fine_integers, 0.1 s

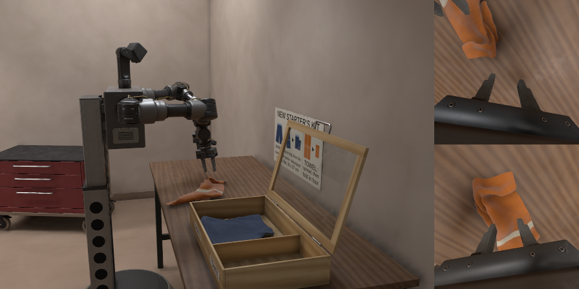R 487 55 108, 17 -5 -98, 82 -55 17, 44. L 484 237 149, 5 -9 -99, -61 78 -10, 48. Base. Camera 77 -2017 717, 21 95 -22, 98 -21 -1
48690,5499,10765,26498,14222,1942,4439,48395,23749,14921,-10195,29487,-1635,4823,0,0,0

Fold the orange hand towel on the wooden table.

46959,1449,10950,26964,13299,1607,4439,50416,21805,14698,-7808,30089,-1902,4823,1,0,-3
